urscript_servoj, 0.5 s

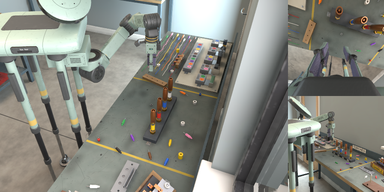R joints -50 115 52 110 51 112 112, 555 -84 1101, 1 0 -100, -15 -99 0, 45. Torso joints 603. Base. Camera 444 -1230 1854, 5 76 -64, 100 -6 0
servoj([-0.8800, 2.0023, 0.9147, 1.9266, 0.8944, 1.9482, 1.9632])
rq_move(159)
set_torso([0.603])
set_base([0.000, 0.000, 0.0000])

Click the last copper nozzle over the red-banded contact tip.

servoj([-0.8777, 2.0012, 0.9188, 1.9225, 0.8924, 1.9503, 1.9647])
rq_move(127)
